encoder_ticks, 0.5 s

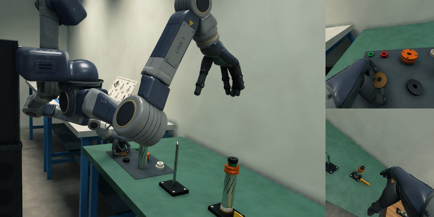R joints 80 95 -28 84 85 -115 3, 374 -459 463, 0 0 -100, 100 0 0, 96, tips 15 -12 123, 21 106 124, 4 106 125, -13 107 122, -28 104 102. L joints 93 58 -115 99 43 -29 56, 466 292 0, 16 -45 -88, -94 -34 0, 32, tips 15 -14 108, 15 -80 109, 6 -44 74, -10 -40 66, -21 -39 59. Torso joints 580. Base. Camera -160 -1034 549, 53 83 -19, 85 -53 8
2961,3128,1730,3001,3015,736,2082,96,15,-12,123,21,106,124,4,106,125,-13,107,122,-28,104,102,3103,2711,736,3176,2537,1715,2680,32,15,-14,108,15,-80,109,6,-44,74,-10,-40,66,-21,-39,59,580,0,0,2048

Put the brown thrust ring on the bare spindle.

2961,3128,1730,3001,3015,736,2082,96,15,-12,123,21,106,124,4,106,125,-13,107,122,-28,104,102,3104,2708,734,3174,2535,1717,2679,25,16,-20,107,17,-71,107,6,-44,74,-10,-40,66,-21,-39,59,580,0,0,2048
